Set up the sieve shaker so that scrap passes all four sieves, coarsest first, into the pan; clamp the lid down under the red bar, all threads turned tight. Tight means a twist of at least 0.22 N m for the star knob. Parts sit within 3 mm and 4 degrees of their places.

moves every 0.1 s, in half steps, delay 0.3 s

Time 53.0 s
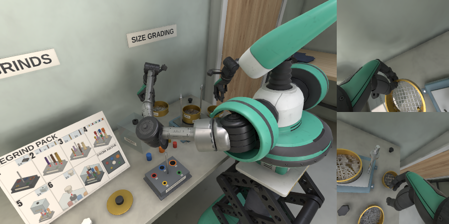C534 R566636476508595471480530593025t515527625i524567625m506567625r490540566l478539560e648588495 L470632462522596481573471438000t515462624i523448626m507447625r490459558l479460553e478610376

L530494427498540498500r500498499l500499500
L524494439498534498500e494490438
L519494454498526498500
L509496474
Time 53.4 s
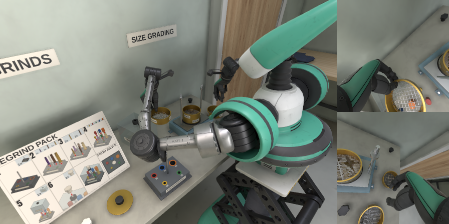C534 R566636476508595471480530593025t515527625i524567625m506567625r490540566l478539560e648588495 L475631446515596476552471419000t515462624i523448626m507447625r490458556l478459551e475611360

L504498492500506500500
hold
hold
L500498498498498498500 B498500500
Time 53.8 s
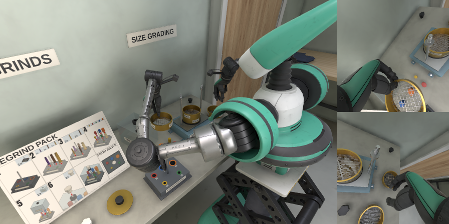C534 R566636476508595472480530593025t515527625i524567625m506567625r490540566l478539560e648588495 L479630436511596473536471411000t515462624i523448626m507447625r490457556l478458551e474610350

B490501500
B475501500
B461502500
B454502500
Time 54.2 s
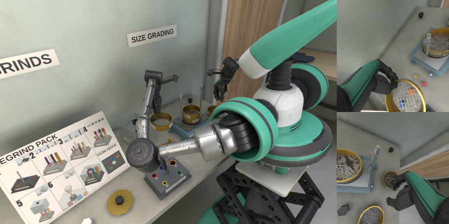C534 R566636476509595472480530593025t515527625i524567625m506567625r490540566l478539560e648588495 L479630436511596473535471411000t515462624i523448626m507447625r490457556l478458551e474610350

B457502500
B469501500
hold
hold
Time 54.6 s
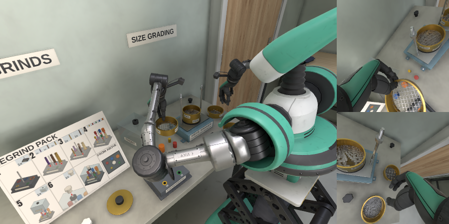C534 R574636465509595471480530593025t515527625i524567625m506567625r490540566l478539560e656588484 L487630425511595472535470411000t515462624i523448626m507447625r490457556l478458551e482610339

hold
hold
hold
hold
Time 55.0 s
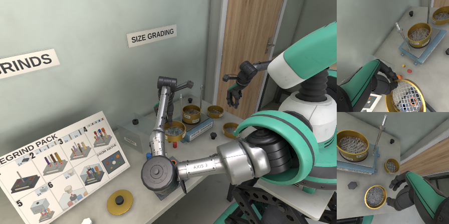C534 R580636458508596472480529593025t515527625i524567625m506567625r490540566l478539560e661588477 L493629418511596473536471411000t515462624i523448626m507447625r490457556l478458551e487610332

hold
L498502504
hold
hold
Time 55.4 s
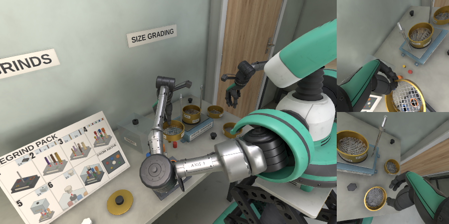C534 R579636459508596472480529593025t515527625i524567625m506567625r490540566l478539560e660588478 L492629418511596473536471411000t515462624i523448626m507447625r490457556l478458551e487610333

R502504498
R502530504
R500562510500500502500
R500588514500502502500
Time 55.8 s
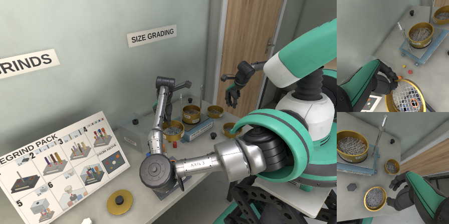C534 R579636459509595472480530593025t515527625i524567625m506567625r490540566l478539560e661588478 L492630419511595472536470411000t515462624i523448626m507447625r490457556l478458551e487610333

R502594514500502504500
R502580512 Li499507497
R502558510
R500532504
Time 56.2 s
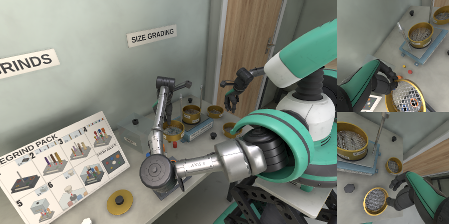C534 R579647461508596471480530593025t515527625i524567625m506567625r490540566l478539560e662593477 L492630419511596473536470411000t515462624i523448626m507447625r490457556l478458551e487610333

R500514502
hold
hold
hold
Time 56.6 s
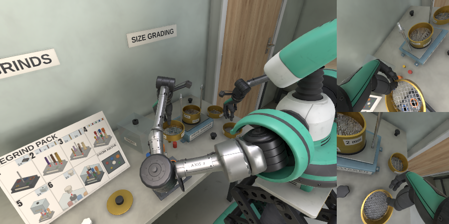C534 R579660463507596471480529593025t515527625i524567625m506567625r490540566l478539560e663598477 L492630419511596473536470411000t515462624i524448626m507447625r490457556l478458551e487610333

R500518498e500498502
R498536498t500503500i500499500m500497500
R496542498t500506500i500496500m500495500
R498538498
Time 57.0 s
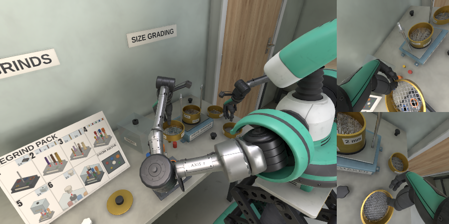C534 R579661463506596472480529594025t515527625i524567625m506567625r490540566l478539560e663598477 L492630419511596473536470411000t515462624i524448625m507447625r490457556l478458551e487610333

R500534498t500505500i500496500m500495500
R502530500t500505500i500496500m500495500
R500518500t500505500i500496500m500495500
Rt500505500i500496500m500495500
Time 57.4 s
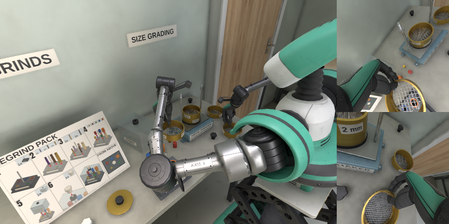C534 R579670462507596472480529594016t515532625i524564625m506563625r490540566l478539560e662601477 L492630419511595473536470411000t515462624i524448625m507447625r490457556l478458551e487610333

Rt500505500i500496500m500495500
Rt500505500i500496500m500497500
Rt500505500i500496501m500501500
Rt500500499i500496500
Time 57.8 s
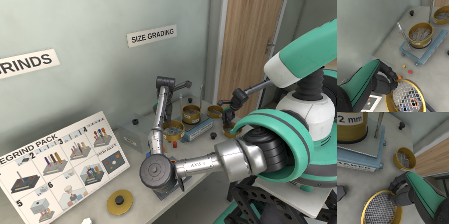C534 R579673463507596472480529594006t515537625i524559625m507557626r490540566l478539560e661602477 L492630419511596473536470411000t515462624i524448625m507447625r490457556l478458551e487610333

Ri500495500
Rt500506498i500497499m500496499
R500496500t501514496i499495498m499493497r500500497l501501498
R500480500t502520493i498494497m499491496
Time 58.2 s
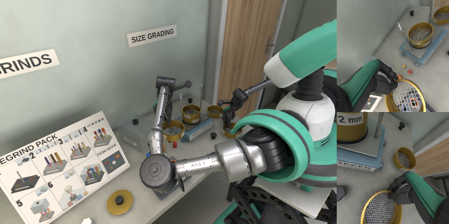C534 R579673462506596472480529594002t515539625i524555626m507557626r490540566l478539560e661602477 L492630418511596473536470411000t515462624i524448625m507447625r490457556l478458551e487610333

R500460500t502519493i498492496m499492496r500500497l501501497
R500444500r500500497l501500497
R502438498r500500497
R502446500m500491496r500500497l500500498
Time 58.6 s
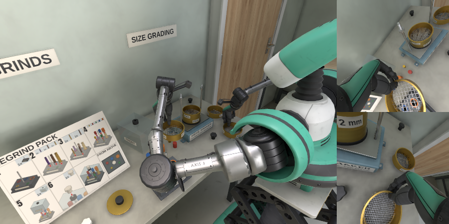C534 R579671463506596472480529594000t515541624i524555626m506555625r490540564l479540558e661602477 L492630419511595473536470411000t515462624i524448625m507447625r490457556l478458551e487610333

R500460500498500500500r500500497l500500498e502482500
R500478500e500486500
Rr500501497l500501498
hold
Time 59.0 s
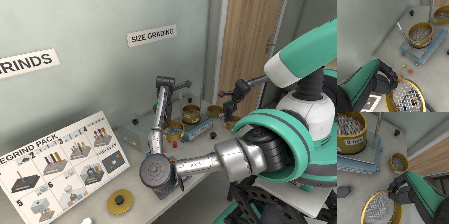C534 R579660463506596472480529594000t515541624i524554625m507556625r490540561l479540555e663598477 L492630419511596473536470411000t515462624i524448625m507447625r490457556l478458551e487610333

hold
R484482488500488500500t503517493m498490495r499501498l500501498
R463464475502476500500
R447454469502466500500
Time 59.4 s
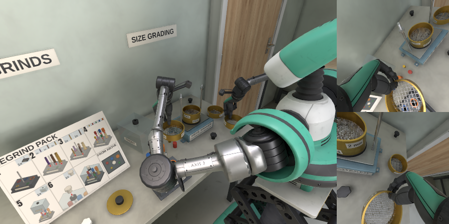C534 R579658462506596471480529593000t515541624i524554625m507556626r490541558l479541553e663597477 L492630419511596473536470411000t515462624i524448625m507447625r490457556l478458551e487610333

R441456469502462498500r500502499
R437456472502460498500
R433456476502460500500e440476506 Lt503484494m498508496
R429456480502460500500
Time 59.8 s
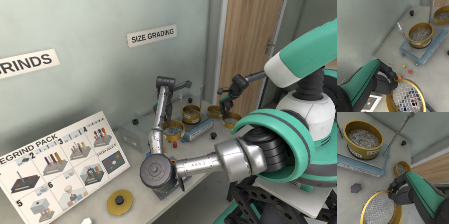C534 R571651458511596474464528589000t515541624i524554625m506555625r490542556l478541551e656595478 L492630419511596473536470411000t515462624i524448625m507447625r490457556l478458551e487610333

R424454486502460500500
R420452490502460500500 Lm500506497
R418454496502460500500
R414460508502466500500
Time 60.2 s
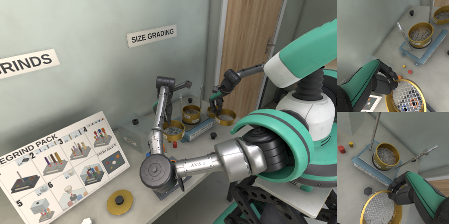C534 R557643454519596480440527575000t515541624i524554625m506555625r490543556l478541551e643591479 L492630419511595472536470411000t516462624i524448626m505447625r490457556l478458551e487610333

R410470520500474500500
R413486532500486502500e438492482
R417500542e439494480
R429506548
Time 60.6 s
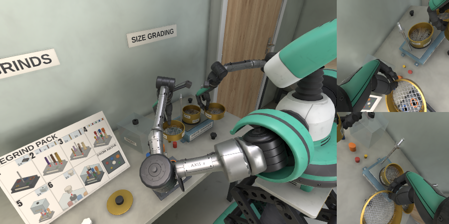C534 R540634454524596487423527557000t515541624i524554625m506555625r490543556l478541551e629588478 L492630419511596473536470411000t516462624i524448626m506447625r490457556l478458551e487610333

R439506550
R447504551
R455506549
R467512537
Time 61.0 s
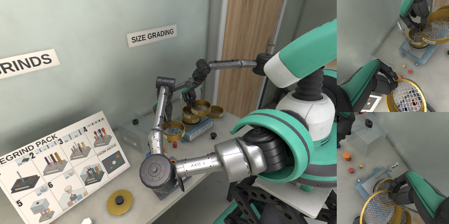C534 R523634463524596488420527554000t515541624i524554625m506555625r490543556l478541551e616587473 L492630419511595472536470411000t516462624i524448626m506447625r490457556l478458551e487610333

R481516524
R492512512
R498506506 Lt501484494
hold
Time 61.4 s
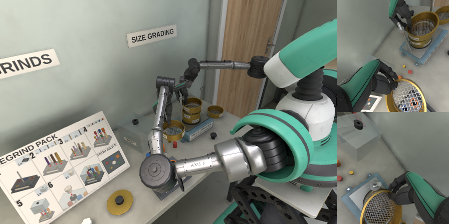C534 R515636472524596488420526554000t515541624i524554625m506555625r490543556l478541551e608588470 L492630419511596473536470411000t516462624i524448626m506447625r490457556l478458551e487610333

hold
hold
R502504504494500500500
R502512508488500502500
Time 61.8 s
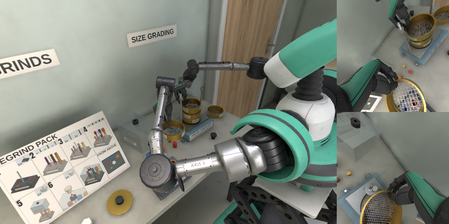C534 R514637473524596489420526554000t515541624i524554625m506555625r490543556l478541551e607589469 L492630419511596473536470411000t515462624i524448626m506447625r490457556l478458551e487610333

R502514508
R500512506494500500500
R500512502498500500500
R500512498
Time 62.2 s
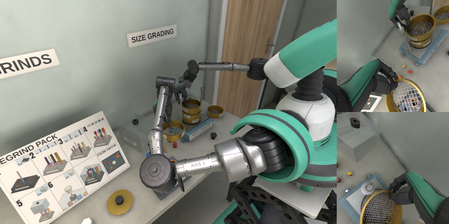C534 R514639474523596484420528553000t515541624i524554625m506555625r490543556l478541551e608591470 L492630419511596473536470411000t515462624i524448626m506447625r490457556l478458551e487610333

R502508498
hold
hold
hold
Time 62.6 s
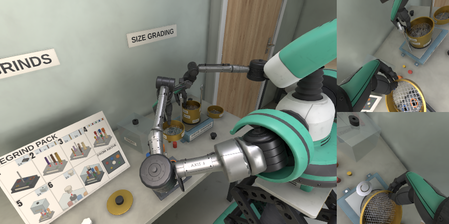C534 R514642474522596483420528553000t515541624i524554625m506555625r490543556l478541551e608593470 L492630418511596473536470411000t515462624i524448626m506447625r490457556l478458551e487610333

R500492500
R500484500
R500480500
R500480500
R500486500
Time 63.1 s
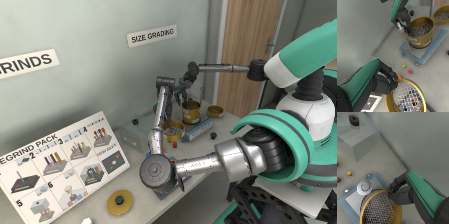C534 R514641474523596483420528553000t515541624i524554625m506555625r490543556l478541551e608593470 L492630419511595473536470411000t515462624i524448626m506447625r490457556l478458551e487610333

hold
R502496498
hold
hold
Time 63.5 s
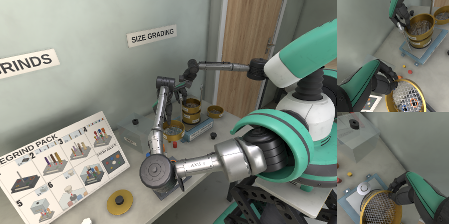C534 R514638474522596483420528553000t515541624i524554625m506555625r490543556l478541551e608591470 L492630419511596473536470411000t515462624i524448626m506447625r490457556l478458551e487610333

hold
R502506500498500498500
R502512500496500498500e496500498
R502514498e498500500
R500510500
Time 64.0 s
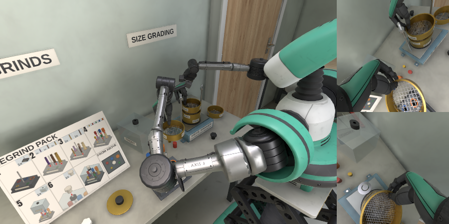C534 R514638474522596483420528553000t515541624i524554625m506555625r490543556l478541551e608591470 L492630419511596473536470411000t515462624i524448626m506447625r490457556l478458551e487610333

R498508500
R496502502
R498500498 Lt500484494
R500498494
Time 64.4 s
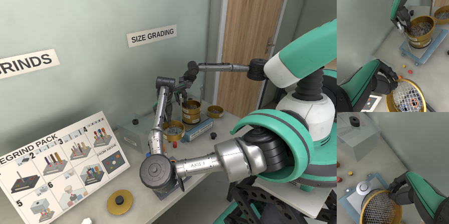C534 R514641474523595481420530552000t515541624i524554625m506555625r490543556l478541551e608592470 L492630419511595472536470411000t515462624i524448626m506447625r490457556l478458551e487610333

R506498494t502517494i497491497m500490495
R508498496
R508500502
R506500506
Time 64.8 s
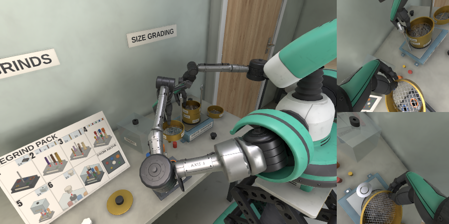C534 R514641474523596481420530552000t515541624i524554625m506555625r490543556l478541551e607592469 L492630419511596473536470411000t515461624i524448625m506447625r490457556l478458551e487610333

R500500508
R496500506
R494500500
R496500496500500498500
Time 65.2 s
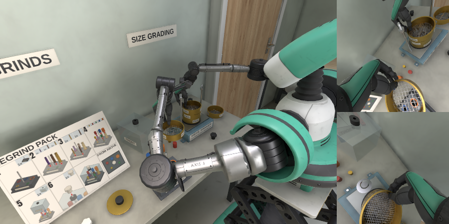C534 R515641474523596481420529552000t515541625i523554625m507554625r490543556l478541551e609592470 L492630419511596473536470411000t515461624i524448625m506447625r490457556l478458551e487610333

R500502496t502518493i499493497m499492496
R502504496
hold
hold
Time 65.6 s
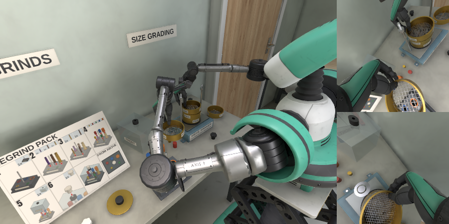C534 R514641474524595481420530552000t515540625i523553625m506554625r490543556l478541551e607592469 L492630419511596473536470411000t515461624i524448625m506447625r490457556l478458551e487610333

R502502500
hold
R502504500500500500500t502513496i499495498m500494497
Rt501505499i500498499m500498499
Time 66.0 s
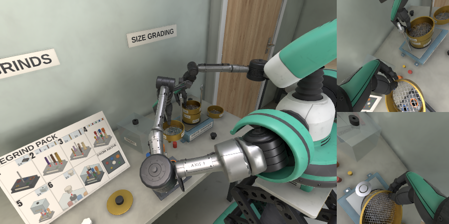C534 R514642474523595481420530552000t514540625i523553625m506554625r490543556l478541551e607592469 L492630419511596473536470411000t515461624i524448625m506447625r490457556l478458551e487610333

R502502500t500499500i500501500m500501500
R502500498t500499500m500502500
R500496500t500499499i500502500m500502500
R500480500t500498499i500503500m500503500
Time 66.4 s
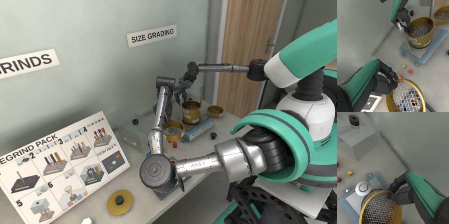C534 R514642474523596482420529552000t515539625i524554625m506554625r490543556l478541551e608592470 L492630418511596473536470411000t515461624i524448625m506447625r490457556l478458551e487610333

R500464500t500494499i500506500m500506500r500499501l500499501
R502458498t500488499i500511500m500511500r500499502l501498503
R502464498t500489500r500498506l500498505
R500476500t500493500i500507500r500499504
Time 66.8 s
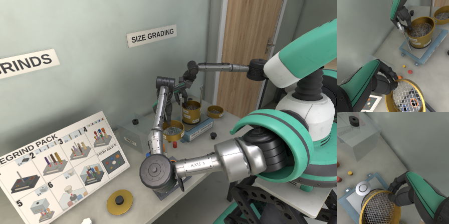C534 R514639474523595481420530552004t515537624i524556625m506557625r490543556l478541551e608592470 L492630419511595472536470411000t515461624i524448625m506447625r490457556l478458551e487610333

R500490500r500497504
Rr500499505l500501503
hold
R502498504l501500502
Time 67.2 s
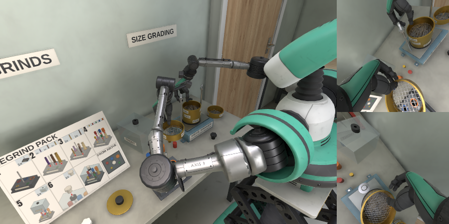C534 R514633474523595481420530552025t514526624i524567625m506567625r490541561l478539555e607589469 L492630418511596473536470411000t515461624i524448625m506447625r490457556l478458551e487610333

R511488524500506500500r500500502l501500501
R521478547500514500500r500500501 Lt501484494i498508497
R536480569500520500500l500500501e526484513
R548490583500524500500
